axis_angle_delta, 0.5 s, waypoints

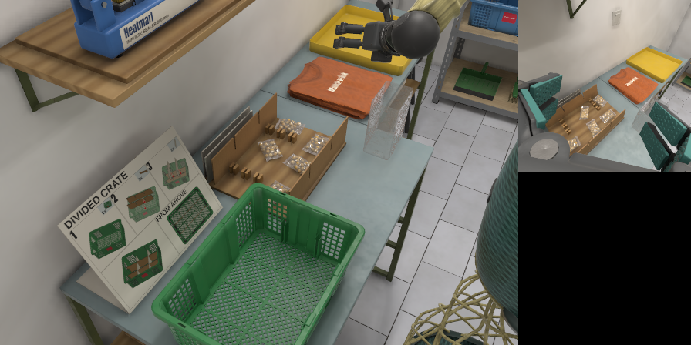R 579 -106 549, 64 -57 -51, -75 -61 -25, 112. Camera 234 889 1134, 38 -60 -70, -85 -52 -2

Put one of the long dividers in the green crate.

position: 1.5 -1.6 -4.9; rotation: -0.09 0.81 0.58 33.3
